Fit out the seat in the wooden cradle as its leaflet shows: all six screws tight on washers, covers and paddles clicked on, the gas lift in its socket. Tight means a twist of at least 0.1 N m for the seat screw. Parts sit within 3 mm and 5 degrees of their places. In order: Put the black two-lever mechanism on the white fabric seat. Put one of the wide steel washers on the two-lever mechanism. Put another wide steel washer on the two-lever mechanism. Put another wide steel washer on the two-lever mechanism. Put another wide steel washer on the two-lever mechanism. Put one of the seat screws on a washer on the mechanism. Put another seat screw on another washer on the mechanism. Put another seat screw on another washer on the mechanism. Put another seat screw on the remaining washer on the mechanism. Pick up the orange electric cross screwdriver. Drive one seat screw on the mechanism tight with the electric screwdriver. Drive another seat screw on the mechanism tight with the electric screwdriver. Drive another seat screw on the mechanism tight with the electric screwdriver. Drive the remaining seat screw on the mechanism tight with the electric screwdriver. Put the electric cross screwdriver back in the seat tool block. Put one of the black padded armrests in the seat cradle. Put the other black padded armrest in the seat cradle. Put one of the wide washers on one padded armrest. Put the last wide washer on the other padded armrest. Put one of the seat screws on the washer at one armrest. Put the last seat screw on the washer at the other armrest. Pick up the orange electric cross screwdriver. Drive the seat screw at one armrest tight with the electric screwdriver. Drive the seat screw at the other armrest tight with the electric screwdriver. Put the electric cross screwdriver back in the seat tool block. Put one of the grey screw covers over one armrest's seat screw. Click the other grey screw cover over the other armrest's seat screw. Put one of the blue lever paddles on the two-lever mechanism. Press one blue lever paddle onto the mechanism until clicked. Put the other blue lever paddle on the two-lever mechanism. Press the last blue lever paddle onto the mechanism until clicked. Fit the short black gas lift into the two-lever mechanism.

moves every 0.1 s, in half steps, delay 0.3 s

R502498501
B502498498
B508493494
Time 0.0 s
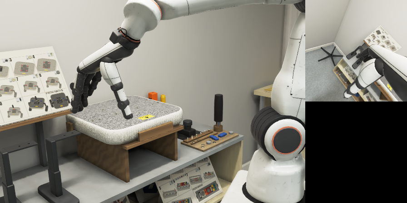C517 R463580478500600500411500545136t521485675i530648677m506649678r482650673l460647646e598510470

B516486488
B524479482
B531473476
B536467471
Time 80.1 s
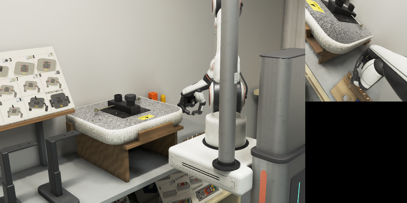C517 R543649682496600503410495544000t524551655i526582657m509563594r486559584l470558576e570516599

R421438466
R413454460
R409474455
R406488450
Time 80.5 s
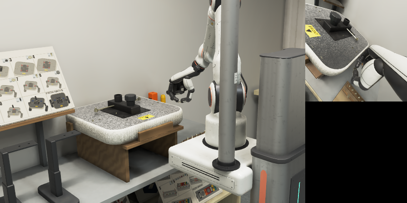C517 R526631675496600503413495550001t524551655i526582657m509564592r485560582l469559575e564509577

R407498448
R408498449
R413494453
R426490459
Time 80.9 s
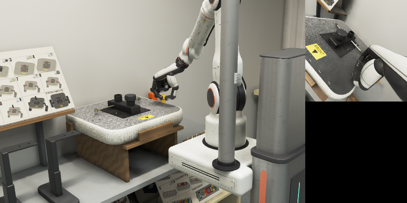C517 R506627664497600502413496550001t524551655i526582657m509564592r485560582l469559575e563508568

R449490471
R470492484500500503500
R487496494
Rt500503498i500497498m500500501
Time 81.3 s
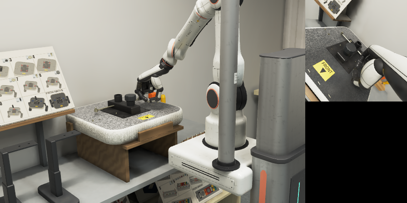C517 R491626656497600502413496550001t524551655i526582657m509564592r485560582l469559575e563508565

Rt500503499m500499502r500500501l501499501
Rm500499503r500499502l501499502
R501500498m500499503r500499503l501499502
Rl501499502
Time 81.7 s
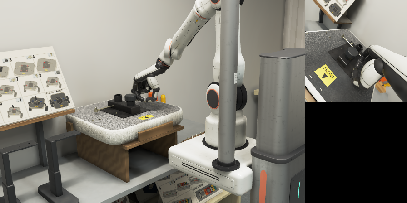C517 R488625655496600503413495550001t524550655i526582657m509563593r485560582l469559575e563508564

R500506500
R500518500
R501530498
R501538498
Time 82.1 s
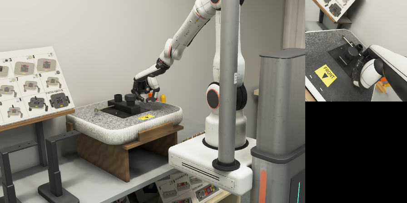C517 R488626654496600502413495550000t524550655i526582656m509562595r486559585l470557577e563508564

R501538498
R503526500
R503512500
hold
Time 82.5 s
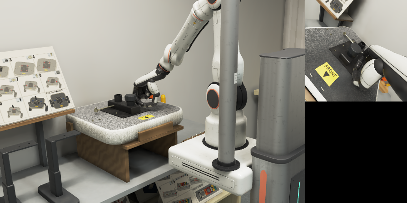C517 R488634654496600502413495549000t524550655i526582656m509562595r486559586l470557578e561509569

hold
hold
hold
hold
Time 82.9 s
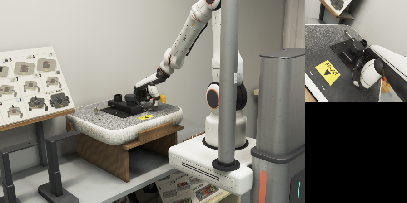C517 R488635654496600502413495550000t524550655i526582656m509562595r486559586l470557578e560509570

R503500500
hold
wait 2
Rt500501499i500499500
Rt500499500i500499500
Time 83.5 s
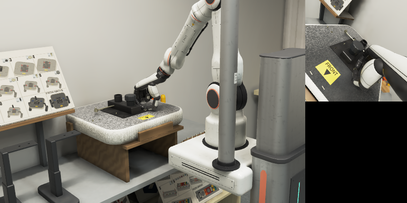C517 R488635654495600502413495550000t524551655i526582657m509562595r486559586l470557578e560509570

Ri500501500
Rt500498500i500502499
Rt500497500i500503500
hold
Rt500498500
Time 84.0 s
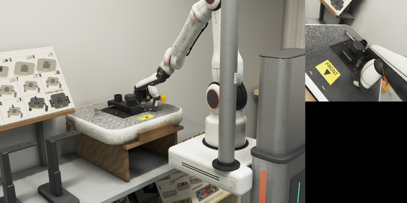C517 R488635654496600502413495550001t524550655i526582657m509562595r486559586l470557578e560509570

Rt500498501
R500492500
R500482500
R504470501t500501500m500500503r500499502l500499502
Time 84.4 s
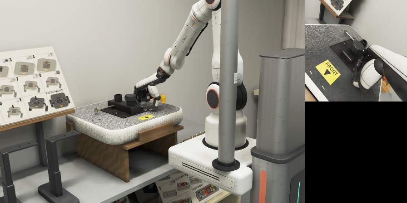C517 R488636654496600502413495550004t524548655i526585657m509562595r486559586l470557578e560509570

R514464505t500501499m500499506r500500503l501498503
R534464514m500500507r500500503l501498504
R559472525m500500503r500500503l501500502
R582480536m499500503r500500503l500500503
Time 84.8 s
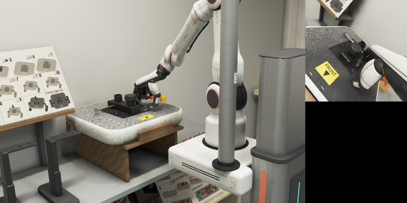C517 R490630655495600503413495550005t524547655i526585657m509562599r486558587l469556579e562508566

R596488541498498499500m499500503r500500503
R602500543r500500503l500500502
R602512543r500499502
R600524542l501500501
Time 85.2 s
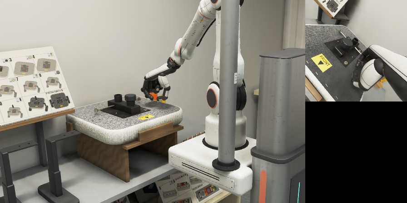C517 R505625662495600503413494549004t524547655i526585657m509561604r486558591l469555583e564508565

R599536541r500499501
R594548537500498497500
R589558534
R583566532
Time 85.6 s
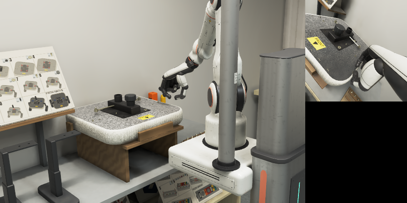C517 R527630672495600502413494549005t524547655i526585657m508561605r486557593l470555584e564509574

R578572531
R575578529501500496500
R571580528
R569582527
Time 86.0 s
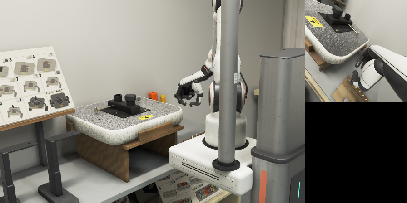C517 R545643679495600502412494548005t524547655i526585657m508561605r486557594l470555585e569513591

R567584526501498498500
R565584526
R565584526
R561582524
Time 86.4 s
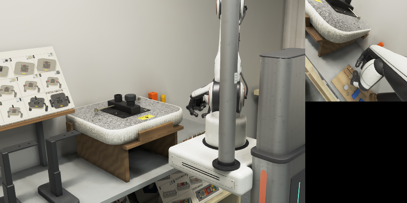C517 R559659685496600502412495547005t524547655i526585657m508561605r486557594l470555585e575519603

R554572521502500497500
R542558517
R529538511
R515520506
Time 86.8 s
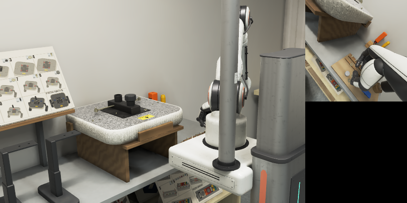C517 R574679692496600501412496546005t524547655i526585657m508561605r486557594l470555585e587535621

R504506501501500498500
hold
hold
hold
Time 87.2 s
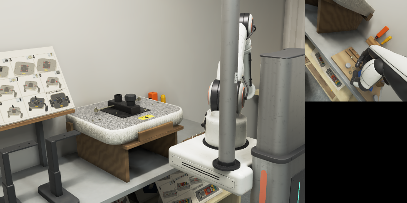C517 R578685694496600502411496546005t524547655i526585657m508561605r486557594l470555585e590539625

hold
hold
R497498498
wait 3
R500504497
